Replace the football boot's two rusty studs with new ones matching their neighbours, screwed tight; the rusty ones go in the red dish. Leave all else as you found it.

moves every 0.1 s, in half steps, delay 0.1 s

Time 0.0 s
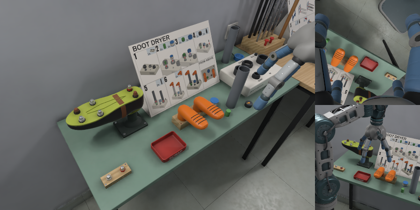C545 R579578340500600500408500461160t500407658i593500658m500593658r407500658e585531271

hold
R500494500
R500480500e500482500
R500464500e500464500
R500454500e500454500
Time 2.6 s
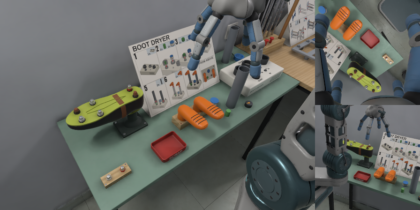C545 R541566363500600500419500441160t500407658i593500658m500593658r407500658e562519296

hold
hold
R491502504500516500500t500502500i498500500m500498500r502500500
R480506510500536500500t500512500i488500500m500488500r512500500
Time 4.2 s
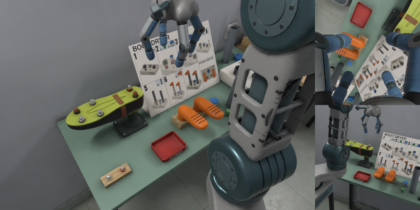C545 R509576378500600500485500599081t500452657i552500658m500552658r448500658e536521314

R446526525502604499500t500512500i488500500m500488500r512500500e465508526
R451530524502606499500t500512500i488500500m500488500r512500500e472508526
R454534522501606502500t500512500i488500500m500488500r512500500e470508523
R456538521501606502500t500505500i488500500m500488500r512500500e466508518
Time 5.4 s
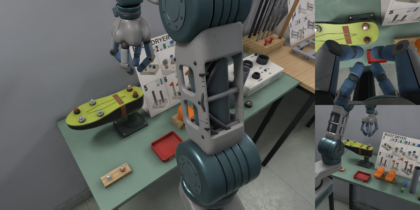C545 R484598390500600500594500467029t500476657i524500656m500524656r476500656e516526326

Ri501500501m500501501r499500501
hold
hold
R500514500500502500500t500502500i496500499m500496499r504500499
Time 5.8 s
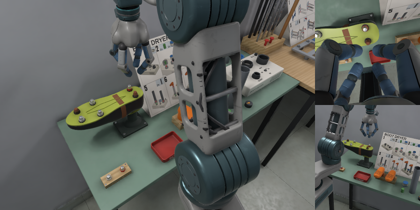C545 R484598390500600500594500465032t500475657i526500657m500526657r474500657e516526326

R502530499500506500500t500511495i482500492m500482492r518500492
R503546498500510500500t500504498i493500497m500493497r507500497
R504556495500512500500t500513494i481500490m500481490r519500490
R504568495500514500500t500499501i501500501m500501501r499500501
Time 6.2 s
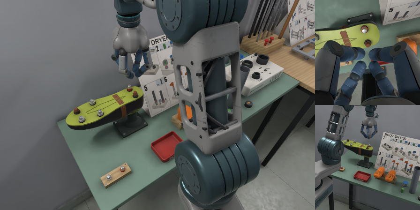C545 R484607389500600500591500459011t500483654i513500652m500513652r487500652e516526327

R502574496500518500500t500508497i487500494m500487494r513500494
R502564496500520500500t500495503i504500503m500504503r496500503
R500546497501518502500t500505498i491500496m500491496r509500496
R500530500503514500500t500493504i511500505m500510505r489500505
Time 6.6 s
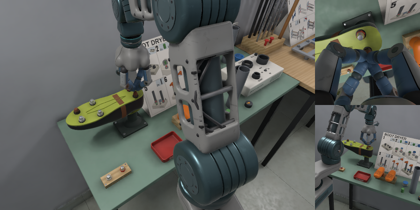C545 R485620389500600499585500447008t500485654i511500653m500512653r489500653e514528329

R500518500502510499500
R500514500500506500500i513500506m500511505r488500506
hold
Ri502500501m500502501r498500501
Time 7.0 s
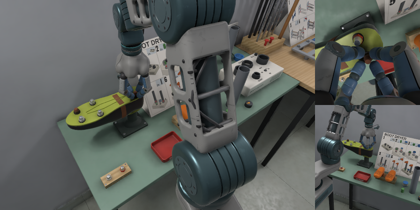C545 R485623389500600500582500443023t500479657i522500657m500521657r478500658e513528330

hold
hold
Rt500504501i494500500m500494500r506500500
hold
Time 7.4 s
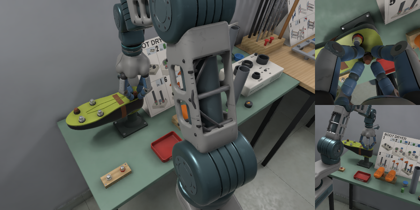C545 R485623389500600500582500443024t500479657i522500658m500522658r478500658e513528330

Rt500505500m500494500r506500500
Rt500506500i494500500m500494500r506500500
Rt500506499i494500499m500499499r501500499
Rt500502499i498500499m500497499r502500499
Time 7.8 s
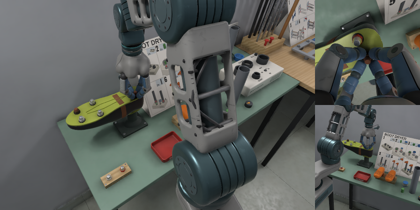C545 R485623389500600500582500443014t500484659i516500658m500517659r484500659e513528329

Rt500508495i489500494m500486493r513500493
Rt500513492i482500489m500478488r521500488
R500504500i481500489m500478488r521500489
R500508500t500511494i484500491m500481490r518500491
R500510500500476500500t500507497i490500495m500487494r511500495
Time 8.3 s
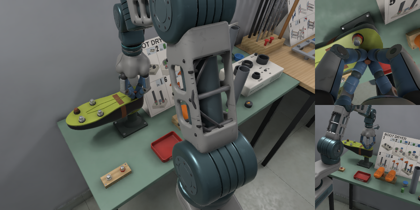C545 R485623389500600500583500444010t500486657i514500657m500515658r486500657e513528330

R500510500500434500500t500504498i494500497m500491496r507500497
R500510500500402500500
R500510500499392498500m500490495
R500510500499390498500
